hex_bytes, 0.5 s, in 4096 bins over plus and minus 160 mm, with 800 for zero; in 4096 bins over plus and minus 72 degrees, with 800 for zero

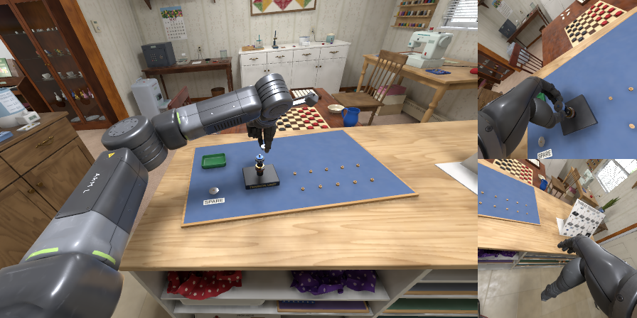R 411 193 66, 0 100 0, 52 0 86, 96, tips 15 -12 123, 21 106 124, 4 106 125, -13 107 122, -28 104 102. L 59 335 513, 0 100 0, 17 0 -99, 18, tips 15 -31 124, 23 -63 125, 6 -65 125, -11 -43 56, -22 -42 51. Base. Head 31 29. Camera 493, -5 59 80, 100 8 0

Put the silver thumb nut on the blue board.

800800800800800800000800800800800800800800800800800800800800800800B0892A8CE7FA7FD8F8F627FA81C8088007E48038017F3806800800800800800800800800800800800
